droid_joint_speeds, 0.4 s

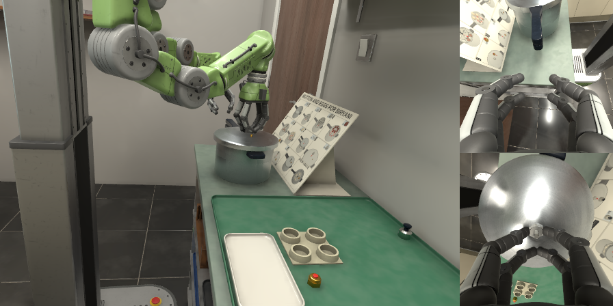R joints -37 -2 56 63 109 161 128, 430 72 167, 0 0 -100, 95 31 0, 18, tips 19 -17 146, 18 17 146, -18 7 143, -18 -5 142. L joints 55 9 67 14 106 -163 25, 403 443 152, 12 -66 -74, -99 -2 -14, 40, tips 18 28 147, 18 -28 147, -18 -28 146, -18 28 146. Torso joints 803. Base. Camera 163 -843 409, 21 92 -33, 98 -19 10

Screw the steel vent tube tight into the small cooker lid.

[0.00, 0.00, 0.00, 0.01, -0.02, 0.03, 0.05, 0.98, 0.000, -0.004, 0.001, 0.000, 0.006, 0.003, 0.000, 0.000, 0.000, 0.000, 0.000, 0.000, 0.00, 0.00, 0.00, 0.00, 0.00, 0.00, 0.00, 0.68, 0.000, 0.000, 0.000, 0.000, 0.000, 0.000, 0.000, 0.000, 0.000, 0.000, 0.000, 0.000, 0.000, 0.000, 0.000, 0.000]
